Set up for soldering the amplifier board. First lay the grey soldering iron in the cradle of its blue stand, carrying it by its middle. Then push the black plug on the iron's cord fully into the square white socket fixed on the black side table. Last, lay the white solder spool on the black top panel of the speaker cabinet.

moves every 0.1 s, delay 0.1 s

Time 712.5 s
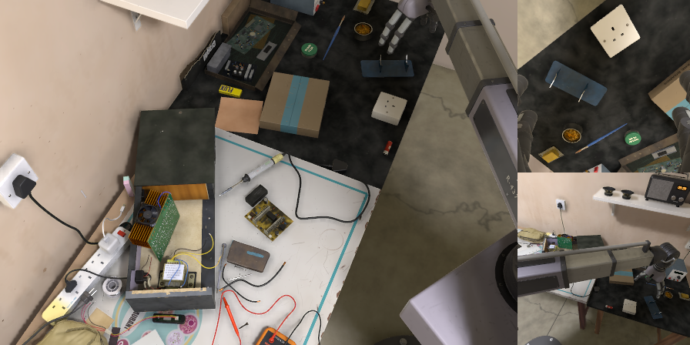C558 R593757526500600500415500447126t518426647i518574647m482574647r482426647e596695501

hold
R495500497500502500500t500506500i500494500m500494500r500506500
R488500491501505501500t500512500i500489500m500489500r500511500
R478500484502509502500t500511500i500489500m500489500r500511500
R470500478503513503500t500509499i500490499m500490499r500510499
R465500474503515503500t500506500i500489500m500489500r500511500
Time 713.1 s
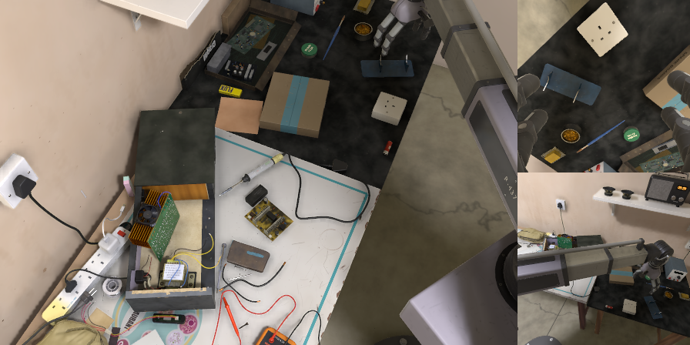C558 R586757521498600502411499455108t518438647i518562647m482562647r482438647e592695496

R461499471504517504500t500505500i500489500m500489500r500511500
R459499470504517504500t500505500i500488500m500488500r500512500
R459499471503517505500t500507500i500489500m500489500r500511500
R458499471502517505500t500508500i500489500m500489500r500511500
R460499471502517505500t500508500i500488500m500488500r500512500
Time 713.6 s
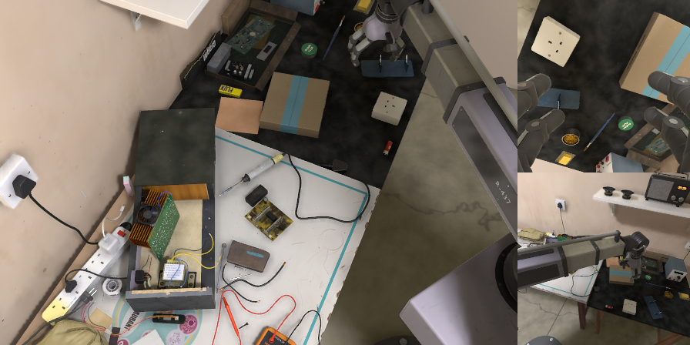C558 R564756505493599510401494486081t518448647i518545647m482545647r482455647e577695477

R460498471503517506500t500509500i500488500m500488500r500512500
R459498470502517506500t500509500i500488500m500488500r500512500
R459498470502517506500t500509500i500488500m500488500r500512500
R458498470502517507500t500511500i500494500m500494500r500506500
R460497471501517507500t500512500i500495500m500495500r500505500
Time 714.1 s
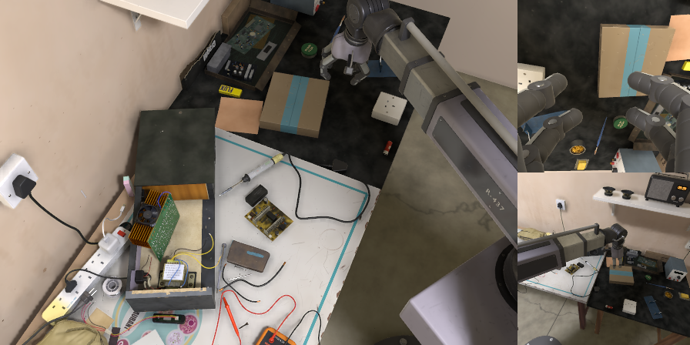C558 R542755489487598518403484517049t518462647i518527647m482527647r482473647e562695458

R459497471501517507500t500512500
R459497471501516507500t500508498i500485496m500485496r500515496
R459497470501517508500t500502500i500499500m500499500r500501500
R459497470501517508500t500501500
R459497470501516508500
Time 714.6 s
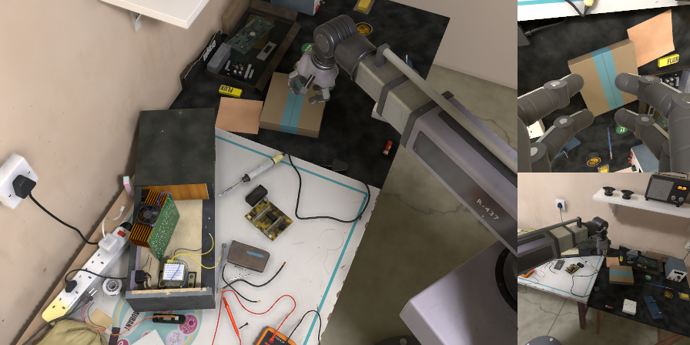C558 R519754473482595525416472546028t518475646i518519646m482519646r482481646e547695440

R459497470500516509500
R459496470500516509500
R463496474500515508500
R469497478500512507500
R477498483500509505500
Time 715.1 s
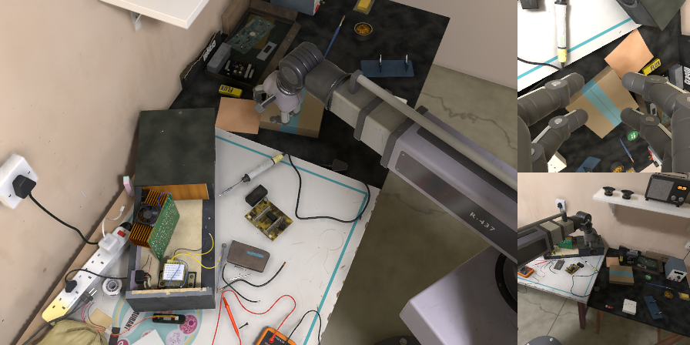C558 R498752458476592532437460567031t518476646i518523647m482523647r482477647e532695422

R483498488500507504500
R490499493499504503500
hold
hold
hold
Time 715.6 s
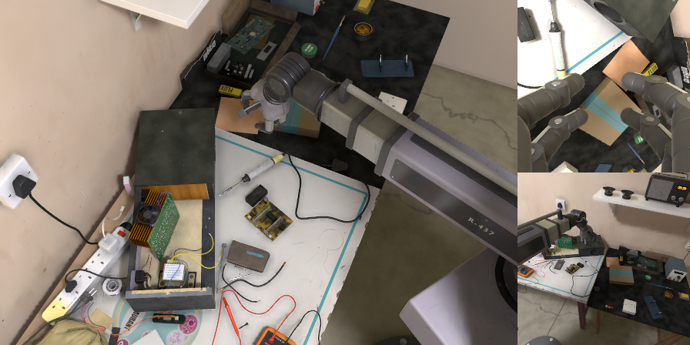C558 R492751454474591533445458572031t518476646i518523647m482523647r482477647e526695417

R500501500
R500505500e500505500
R500511500e500511500
R500516500e500517499
R500521500e499519500
R500525500e498522501
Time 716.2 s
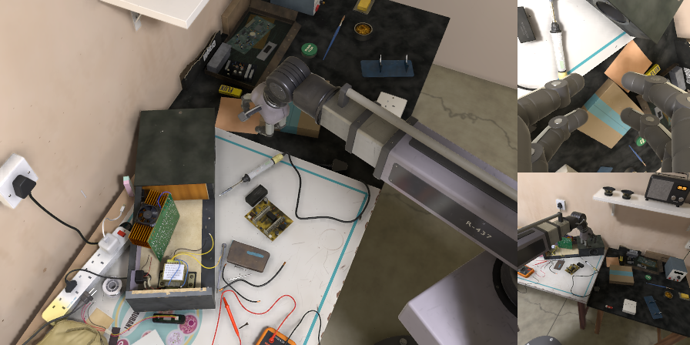C558 R492755453474591533445458572031t518476646i518523647m482523647r482477647e526699417

R500529500e497522503
R500528500e498522502
R500526500e499522501
R500527500e499522500
R500527500502500501500e499522500
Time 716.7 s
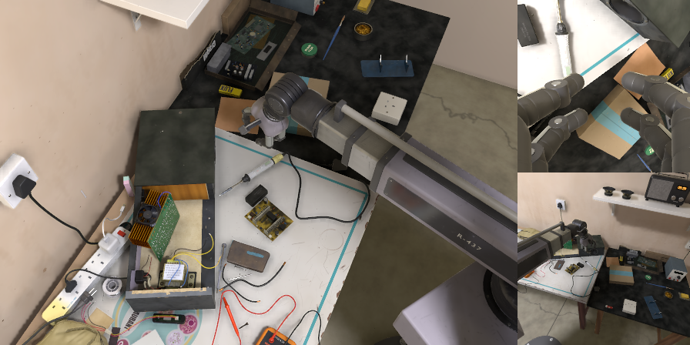C558 R492768453475591532445459573031t518476646i518523647m482523647r482477647e526712417

R500526500e500522500
R500526500e500522500
R500527500e499522501
R500528500e499522501
R500527500e500522501
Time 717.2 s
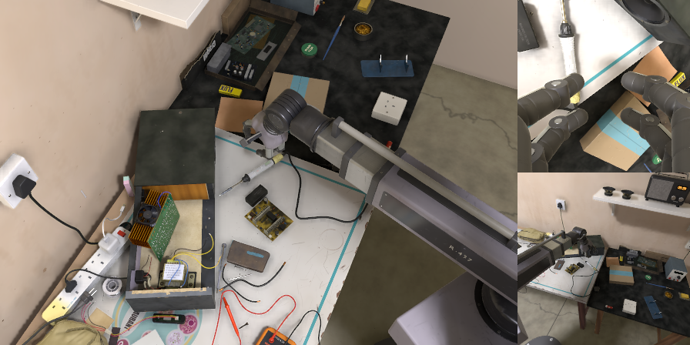C558 R492780453475591532445459573031t518476646i518523647m482523647r482477647e526724417

R500527500e500522501
R500526500e500521501
R500528500e499522501
R500526500e500522501
R500527500e500522501
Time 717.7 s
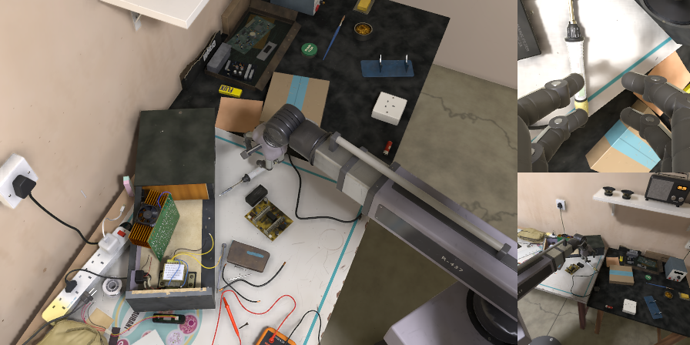C558 R492793453475591532445459573031t518476646i518523647m482523647r482477647e526737417

R500525500e500522500
R500521500e502522498
R500515500e502516498
R500508500e501508500
hold
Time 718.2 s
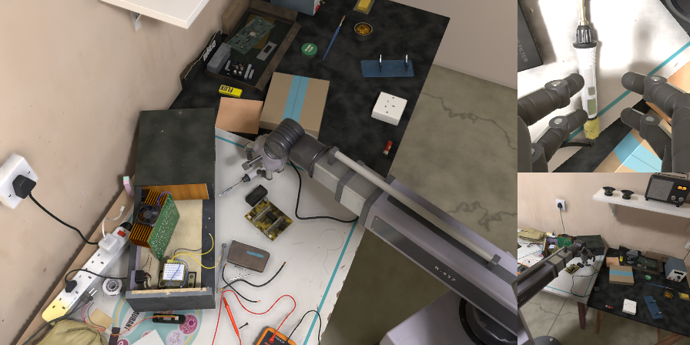C558 R492804453474591534445458572031t518476646i518523647m482523647r482477647e526748416

hold
R501500500
hold
R501500500
R501500500
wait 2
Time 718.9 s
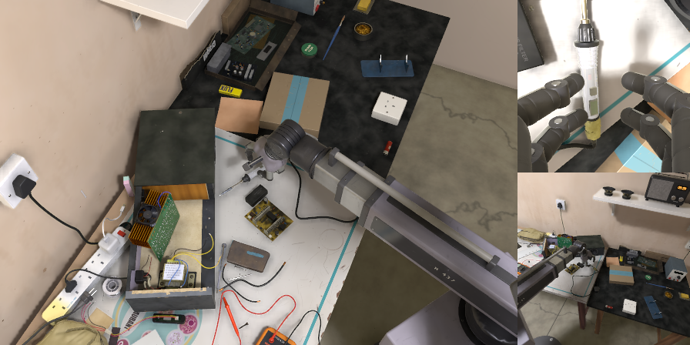C558 R492805454474591534445458572031t518476646i518523647m482523647r482477647e527749417

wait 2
R500501500
R500502500
R500502500
R500503500
R500504500
R500504500
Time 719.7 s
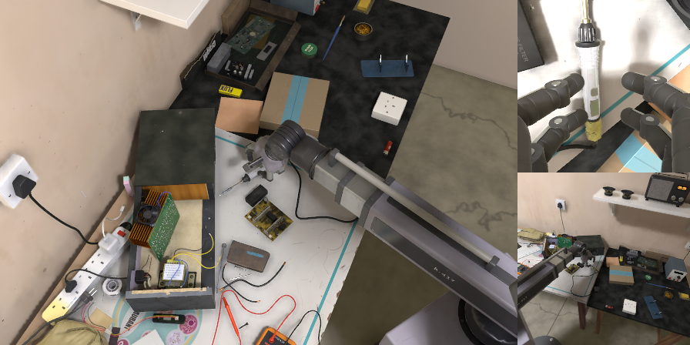C558 R492805454474591534445458572031t518476646i518523647m482523647r482477647e527750417

R500503500
R500504500
R500505500
R500505500
R500505500
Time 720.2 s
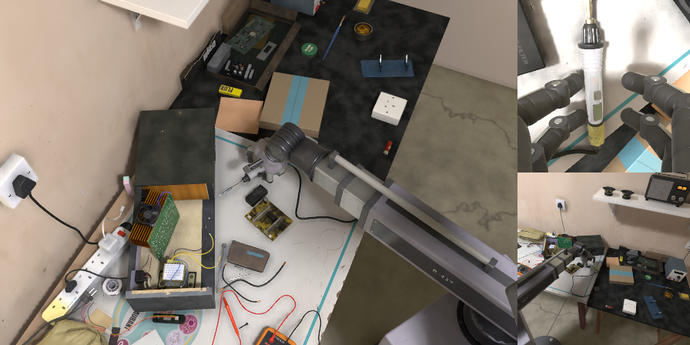C558 R492808454474591534445458572031t518476646i518523647m482523647r482477647e527752417

R500505500
R500505500
R500505500
R500505500
R500505500
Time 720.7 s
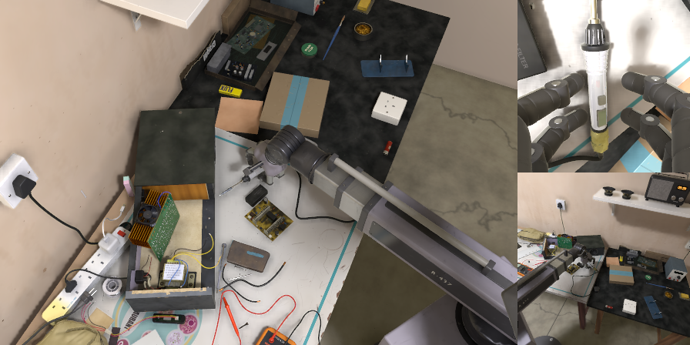C558 R492810454474591534445458572031t518476646i518523647m482523647r482477647e527755417

R500504500
R500503500
R500503500
R500500500
Rt500498501
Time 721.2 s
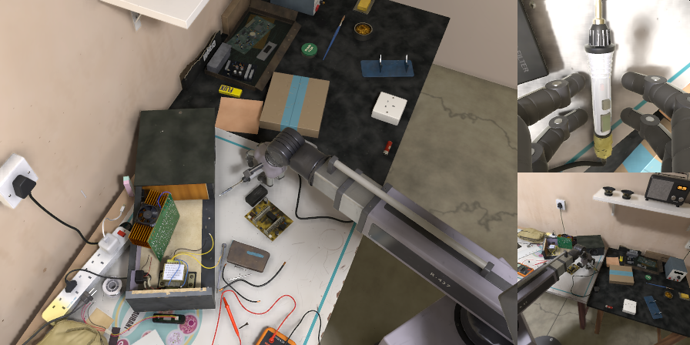C558 R492812453474591534445458572030t518478646i518523647m482523647r482477647e527757416

hold
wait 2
Rt500500501i500498500m500498500r500502500
R500501500499500499500t500504501i500495500m500495500r500505500
R500502500498500498500t500505500i500495500m500495500r500505500
R499503501497500498500t500505500i500494500m500494500r500505500
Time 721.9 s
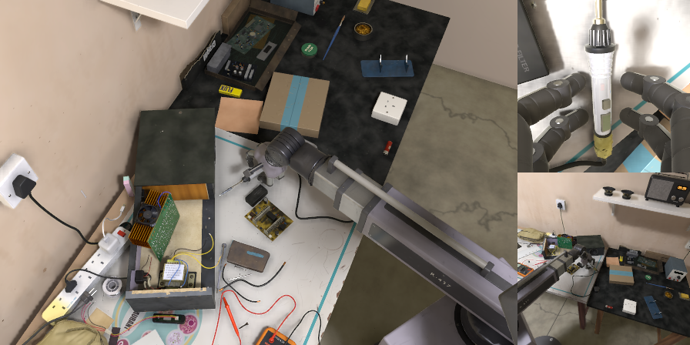C558 R492812453475591533445458572027t518479647i518522647m482522647r482478647e527756417

R499502501t500505500i500494500m500494500r500505500
R500501501499500499500t500504501i500494500m500494500r500505500
Rt500502501i500497500m500494500r500505500
Rt500498500i500499499m500499499r500506500
Rt500506497i500488495m500489495r500509496
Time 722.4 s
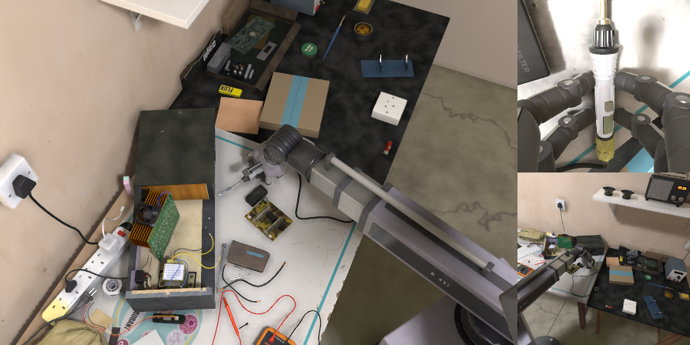C558 R492813453477592530444462573014t518486647i518516648m482516648r482485647e525756419

Rr500508496
Ri500489496m500489496
Ri500490497m500490497
R500495500e499495500
R500487500e499486500
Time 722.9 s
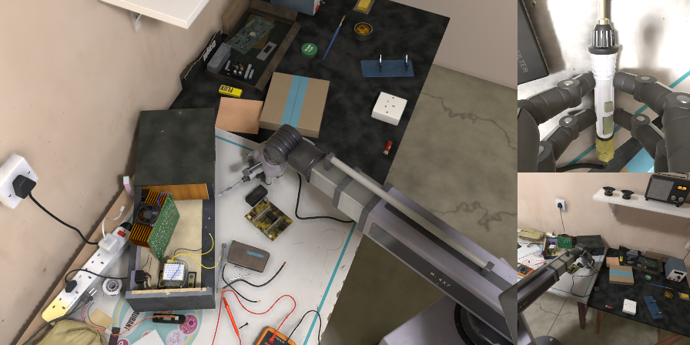C558 R492813454477592530444462573013t518486646i518515647m482515647r482486647e525756419

R500479500e500481499
R500473500e501477498
R500473500e501477498
R500475500e500478500
R500482500e498481502
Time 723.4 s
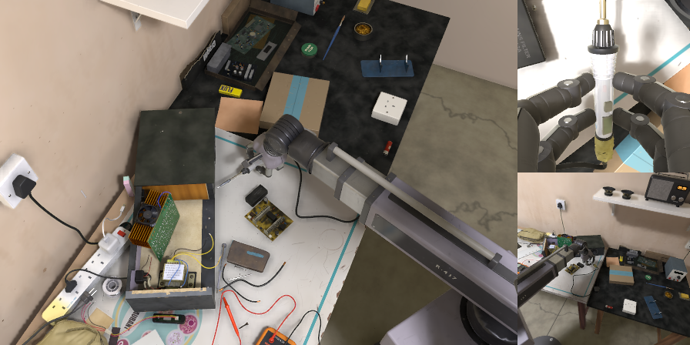C558 R492802454476592531444461573013t518486646i518515647m482514647r482485647e526746418

R500491500e498490502
hold
hold
R500500500
hold
R502500505
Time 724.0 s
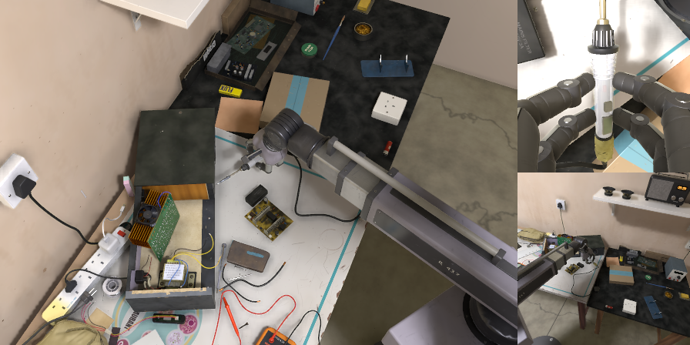C558 R492798454477593530444462573013t518486646i518515647m482514647r482485647e525741419

R505500514500502500500
R509500524499504500500
R513500534499505499500
R516500541500505499500
R518500547500506500500
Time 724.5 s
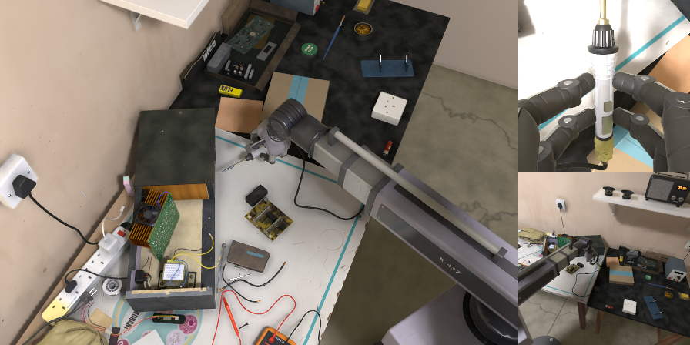C558 R496798463479593530447463576013t518486646i518515647m482514647r482485647e527741427

R518501548500507500500
R519501549500507499500
R519500546500506499500
R520499546500506500500
R522500546500507500500
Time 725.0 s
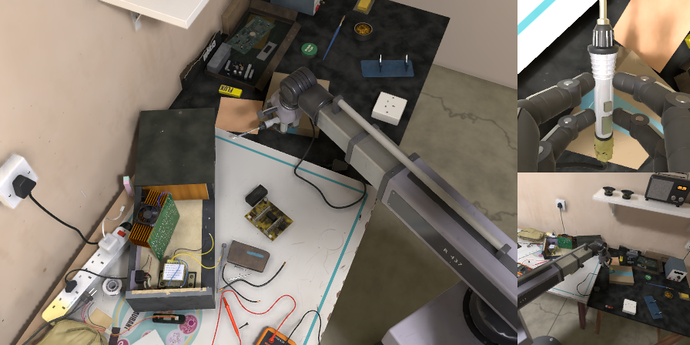C558 R506799489483593532456464582013t518486646i518515647m482514647r482485647e532741450

R523501545500507499500
R525500544500507499500
R527500544501507500500
R529500542501507500500
R531500539500506500500
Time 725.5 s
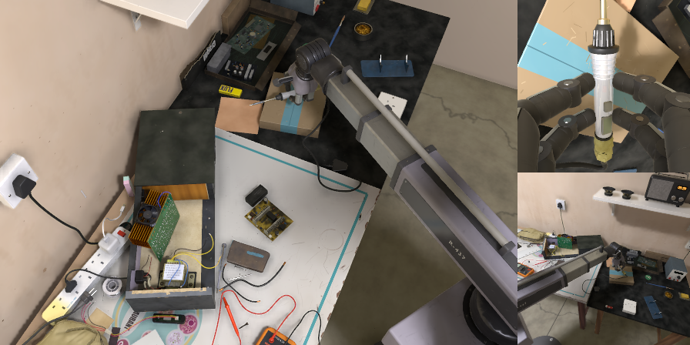C558 R519799514487593534467464587013t519486646i518515647m482514647r482485647e540741472

R533500538500506500500
R537499537501507499500
R538499534501507499500
R540499531500506500500
R543500529500506500500i500491497m500492497r500510496
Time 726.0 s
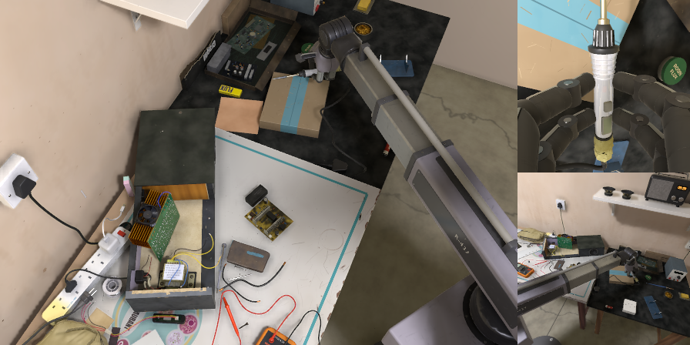C558 R538799535492593535478464591013t519486646i518515647m482514647r482485647e553741490

R545500527501506499500
R545499523501506499500
R547499521501506500500
R547499519501505500500
R547500517501504500500
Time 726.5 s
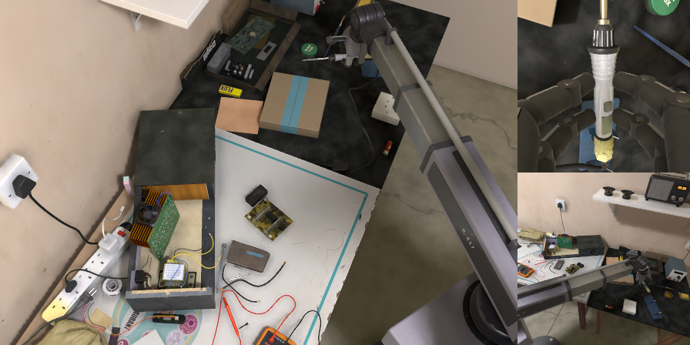C558 R563799549496593536489463592013t519486646i518515647m482514647r482485647e572741502

R550500515501505500500
R550500512500505499500
R546499510500504499500
R539499508501503500500
R530500505501503500500
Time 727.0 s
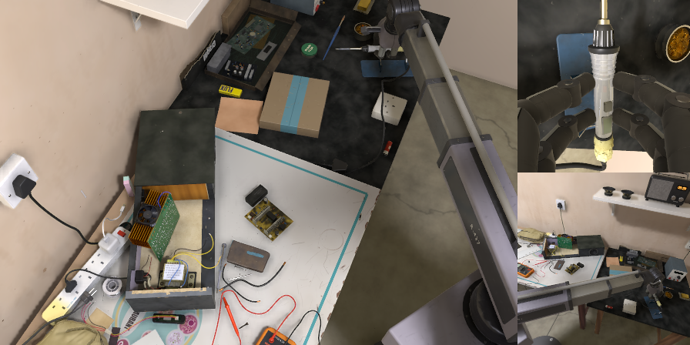C558 R589798557499593537497463593013t519486646i518515647m482514647r482485647e593741509

R521500503
R513500502500501499500
hold
hold
hold
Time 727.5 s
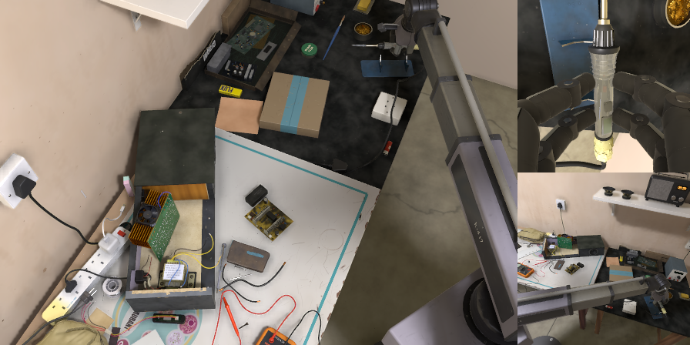C558 R599798559500592538499462592013t519486646i518515647m482514647r482485647e602741510

R500500500
R500501500
R500505500e501505500
R500513500e501513500
R500521500e501519501
R500526500e501523502
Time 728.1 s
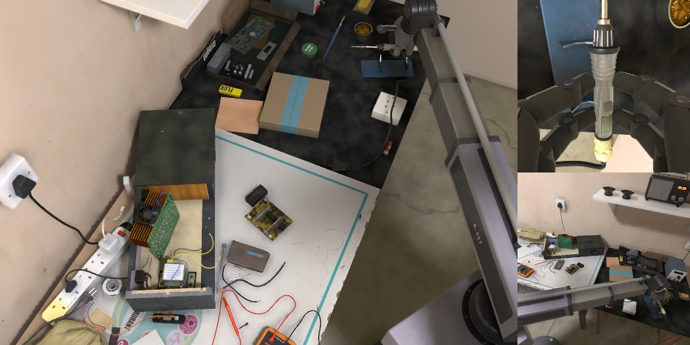C558 R599801559500592538499462592013t519486646i518515647m482514647r482485647e602744510

R500525500e501522502
R500523500e501522500
R500516500e501516499
hold
hold
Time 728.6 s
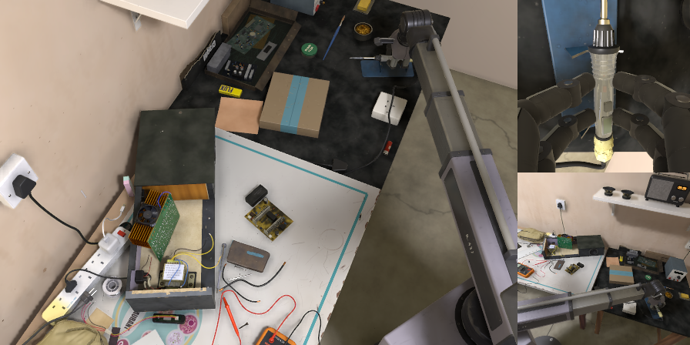C558 R599813559500592538499462592013t519486646i518515647m482514647r482485647e602756510

hold
hold
R500501500
R500502500
R500503500
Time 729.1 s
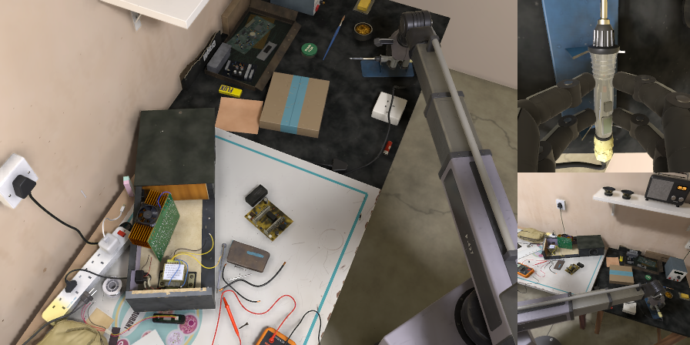C558 R599813559500592538499462592013t519486646i518515647m482514647r482485647e602756510

R500504500
R500504500
R500504500
R500504500
R500503500
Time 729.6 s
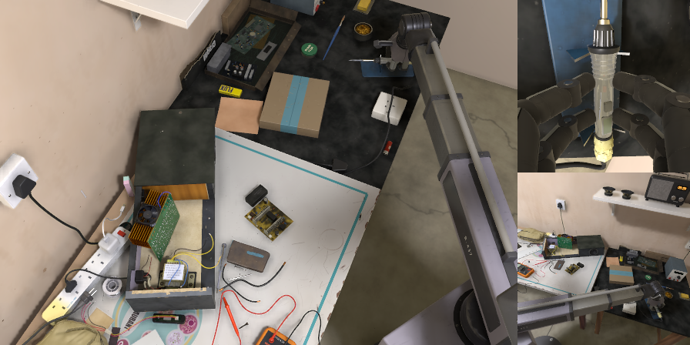C558 R599815559500592538499462592013t519486646i518515647m482514647r482485647e602758510

R500502500
R500500500
hold
hold
hold
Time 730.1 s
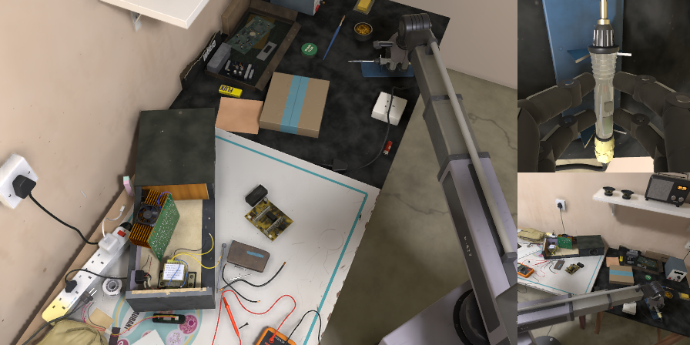C558 R599815558501592538499462592013t519486646i518515647m482514647r482486646e601758510

hold
Rt500504499i500494498m500495498r500506498
Rt500501500i500499500m500499500r500501500
Rt500499500i500501500m500501500r500499500
Rt500499500i500501500m500501500r500499500
Rt500498500i500502500m500502500r500498500
Rt500497500i500502500m500503500r500497500
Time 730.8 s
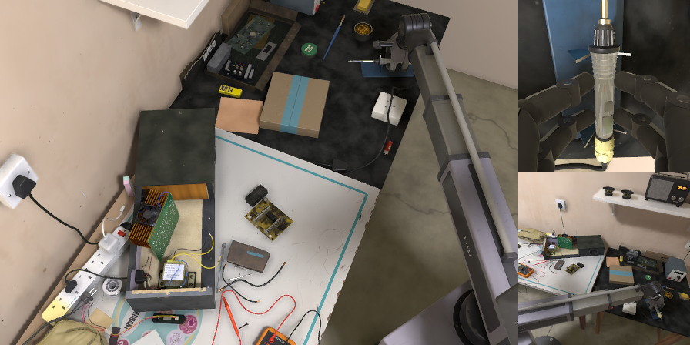C558 R599815558501592538499462592016t519485647i518517647m482516647r482484647e601758510

Rt500493500i500507500m500508500r500493500
Rt500493500r500492500
Ri500505499r500495500
hold
Rt500499500
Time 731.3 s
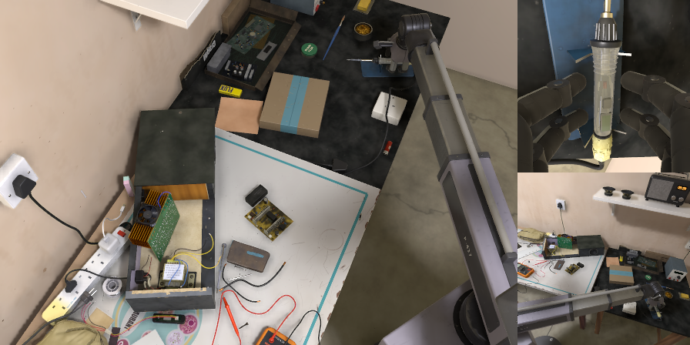C558 R599815559500592538499462592030t519477647i518523647m482523647r482476647e602758510

hold
hold
hold
hold
hold
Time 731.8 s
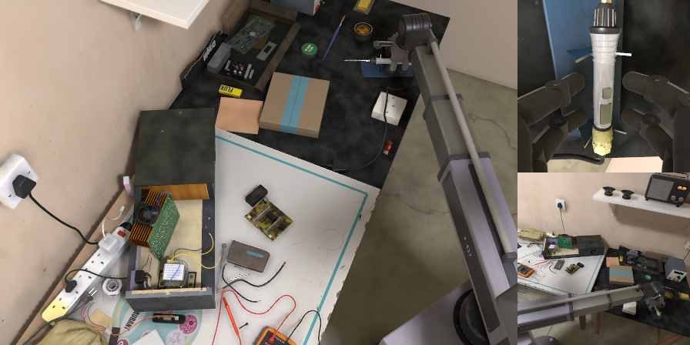C558 R599815559500592538499462592032t519476647i518524646m482524647r482476647e602758510

R500496500e500496500
R500489500e500489500
R500480500e500482499
R500475500e500478498
R500473500e500477498
